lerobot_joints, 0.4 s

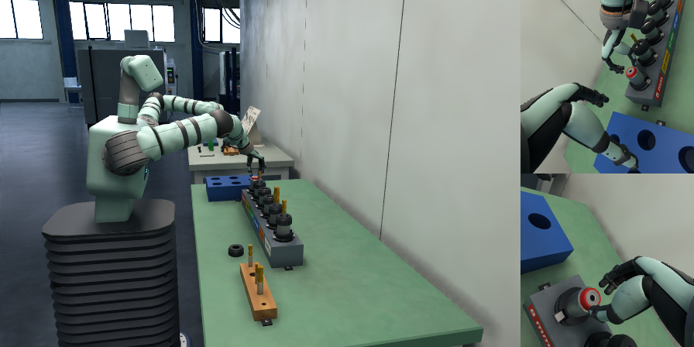R joints 117 6 -98 64 95 -65 92, 529 199 160, 0 0 -100, 94 34 0, 28, tips 13 17 105, 20 59 106, 6 56 105. L joints 77 110 -68 119 124 -53 7, 448 353 229, 0 0 -100, -84 55 0, 81, tips 13 10 103, 20 -87 105, 5 -89 106. Torso joints 223. Camera 239 -1313 576, 19 95 -26, 98 -20 1
{"right_j1.pos": 117.1, "right_j2.pos": 5.6, "right_j3.pos": -97.7, "right_j4.pos": 64.4, "right_j5.pos": 95.2, "right_j6.pos": -64.6, "right_j7.pos": 92.0, "right_grip.pos": 35, "right_thumb_x.pos": 12.9, "right_thumb_y.pos": 16.8, "right_thumb_z.pos": 104.6, "right_index_x.pos": 20.1, "right_index_y.pos": 59.3, "right_index_z.pos": 105.9, "right_middle_x.pos": 5.6, "right_middle_y.pos": 56.3, "right_middle_z.pos": 105.1, "left_j1.pos": 76.7, "left_j2.pos": 109.5, "left_j3.pos": -67.9, "left_j4.pos": 118.7, "left_j5.pos": 123.9, "left_j6.pos": -52.7, "left_j7.pos": 6.8, "left_grip.pos": 100, "left_thumb_x.pos": 12.9, "left_thumb_y.pos": 10.4, "left_thumb_z.pos": 103.2, "left_index_x.pos": 20.1, "left_index_y.pos": -87.0, "left_index_z.pos": 105.1, "left_middle_x.pos": 5.5, "left_middle_y.pos": -89.4, "left_middle_z.pos": 105.5, "t1.pos": 222.6}

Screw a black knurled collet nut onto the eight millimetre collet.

{"right_j1.pos": 120.9, "right_j2.pos": 18.7, "right_j3.pos": -95.9, "right_j4.pos": 73.9, "right_j5.pos": 100.4, "right_j6.pos": -66.4, "right_j7.pos": 87.2, "right_grip.pos": 59, "right_thumb_x.pos": 12.8, "right_thumb_y.pos": 8.9, "right_thumb_z.pos": 104.6, "right_index_x.pos": 20.2, "right_index_y.pos": 69.2, "right_index_z.pos": 105.0, "right_middle_x.pos": 5.6, "right_middle_y.pos": 69.3, "right_middle_z.pos": 105.1, "left_j1.pos": 80.2, "left_j2.pos": 100.9, "left_j3.pos": -70.6, "left_j4.pos": 127.0, "left_j5.pos": 110.4, "left_j6.pos": -50.6, "left_j7.pos": 20.4, "left_grip.pos": 100, "left_thumb_x.pos": 13.0, "left_thumb_y.pos": 10.5, "left_thumb_z.pos": 103.2, "left_index_x.pos": 20.1, "left_index_y.pos": -89.4, "left_index_z.pos": 104.3, "left_middle_x.pos": 5.4, "left_middle_y.pos": -89.8, "left_middle_z.pos": 105.6, "t1.pos": 223.3}
